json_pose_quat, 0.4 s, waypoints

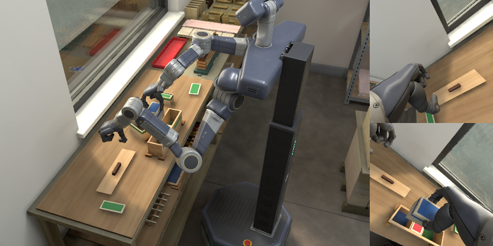R 434 237 1057, -5 -1 -100, 98 17 -5, 51, tips 14 12 124, 23 78 125, 6 78 125, -10 43 56, -22 42 51. L 477 485 1031, 0 0 -100, -98 -21 0, 29, tips 16 -16 107, 16 -77 107, 6 -44 74, -10 -40 66, -21 -39 60. Base. Camera -362 1368 2117, 37 -67 -64, -88 -48 -2
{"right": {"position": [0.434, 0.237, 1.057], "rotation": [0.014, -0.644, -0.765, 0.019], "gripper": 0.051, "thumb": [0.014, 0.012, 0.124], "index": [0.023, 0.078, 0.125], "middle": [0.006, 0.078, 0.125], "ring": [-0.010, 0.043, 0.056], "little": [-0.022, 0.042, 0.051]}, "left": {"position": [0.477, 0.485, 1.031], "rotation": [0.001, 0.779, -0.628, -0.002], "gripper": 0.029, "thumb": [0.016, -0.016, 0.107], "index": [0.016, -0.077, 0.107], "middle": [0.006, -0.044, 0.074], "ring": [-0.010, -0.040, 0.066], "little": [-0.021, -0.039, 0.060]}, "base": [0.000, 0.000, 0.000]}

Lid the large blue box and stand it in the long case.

{"right": {"position": [0.414, 0.258, 0.982], "rotation": [0.018, -0.649, -0.761, 0.020], "gripper": 0.036, "thumb": [0.016, 0.035, 0.121], "index": [0.023, 0.067, 0.123], "middle": [0.006, 0.067, 0.123], "little": [-0.021, 0.041, 0.052]}, "left": {"position": [0.513, 0.502, 1.030], "rotation": [-0.002, 0.843, -0.538, 0.001], "index": [0.016, -0.077, 0.108], "ring": [-0.010, -0.040, 0.065]}}
